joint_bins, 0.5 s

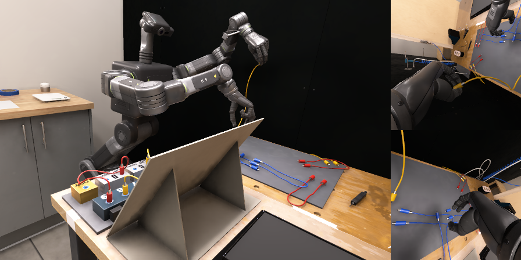R joints 94 26 -75 95 66 -75 30, 549 -23 1022, 8 -8 -99, 80 60 2, 34, tips 15 23 124, 23 71 125, 6 72 125, -10 40 66, -22 39 59. L joints 127 43 -78 89 83 -88 -5, 532 231 1274, 36 40 -85, -75 66 -1, 9, tips 15 -33 124, 24 -57 125, 6 -57 125, -10 -43 56, -22 -42 51. Torso joints 258. Base. Camera 812 -956 1292, -43 85 -32, 88 47 8

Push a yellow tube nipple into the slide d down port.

124 74 115 71 112 143 103 91 128 128 128 128 128 128 128 128 128 128 128 128 128 128 128 129 144 132 142 132 124 126 0 129 128 128 127 129 127 128 127 129 128 128 128 128 128 128 128 128 128 128
